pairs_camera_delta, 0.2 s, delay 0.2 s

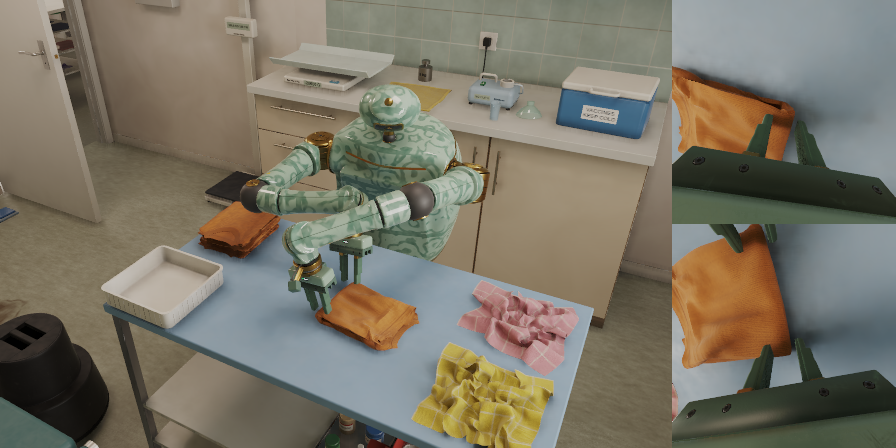R 40 146 1595, 1 97 23, -79 -13 59, 32. L -39 210 1494, 21 84 50, -80 -15 58, 32. Base. Camera 1001, -2 -85 -52

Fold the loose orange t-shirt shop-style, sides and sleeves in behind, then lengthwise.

R: position x=+0 y=+11 z=+7 rotation rx=+0.2 ry=-0.1 rz=+0.2 | L: position x=+1 y=+11 z=+7 | base forward=+0 left=+0 turn_left=+0.0
